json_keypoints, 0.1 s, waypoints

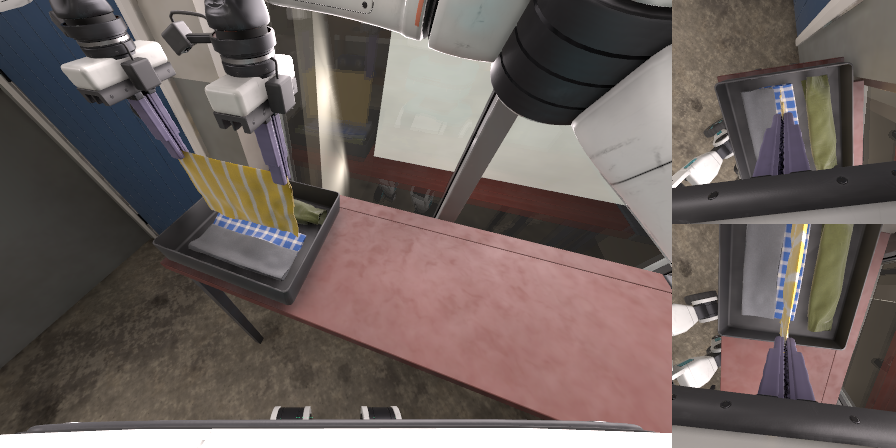R 482 99 1034, 5 -2 -100, 94 -35 5, 2. L 565 324 1034, 5 -3 -100, 94 -35 6, 2. Base. Head 0 49. Camera 148 0 1281, 66 0 -75, 0 -100 0
{"right": {"points": [476.3, 101.9, 1154.0, 471.5, 103.0, 1033.6, 492.6, 95.3, 1034.7]}, "left": {"points": [559.3, 327.0, 1154.2, 576.0, 319.8, 1035.1, 555.0, 327.6, 1033.7]}, "base": [0.0, 0.0, 0.000], "head": [-0.002, 0.851]}

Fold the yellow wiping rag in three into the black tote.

{"right": {"points": [477.8, 102.7, 1140.1, 472.6, 104.6, 1019.8, 491.4, 97.7, 1020.5]}, "left": {"points": [563.8, 327.4, 1140.3, 576.8, 322.2, 1020.7, 558.1, 329.2, 1020.1]}, "base": [0.0, 0.0, 0.001], "head": [-0.007, 0.852]}
